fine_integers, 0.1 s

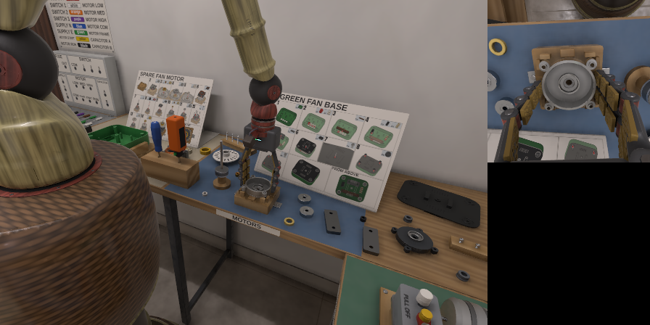R 382 -328 63, 0 0 -100, 11 99 0, 78. Base. Camera -242 -489 484, 83 28 -48, 33 -94 3
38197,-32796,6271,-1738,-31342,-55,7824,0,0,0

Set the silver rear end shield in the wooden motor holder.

38199,-32872,5734,-1746,-31346,-72,6878,-4,0,0
